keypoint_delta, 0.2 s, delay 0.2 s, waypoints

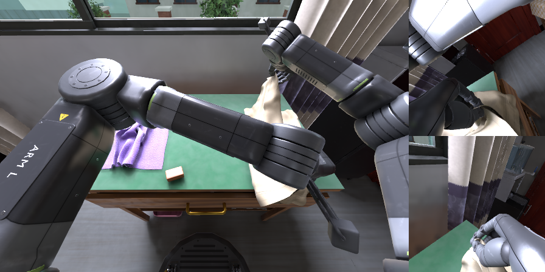R 276 273 558, -8 89 44, 93 -10 37, 0, tips 18 56 118, 21 62 127, 3 47 122, -13 48 122, -28 51 109. L 236 337 145, 11 98 15, -95 15 -26, 0, tips 18 -48 123, 22 -59 128, 3 -49 127, -13 -47 122, -27 -49 109. Base. Head 0 39. Camera 631, 0 76 65, 100 0 0

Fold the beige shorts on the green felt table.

R540529499498500499498501499t503523483i498468485m502496496r500501500l500500500 L523516497506500503506499503t504461473i496533484m503515491r500500500l500500500 B500500500
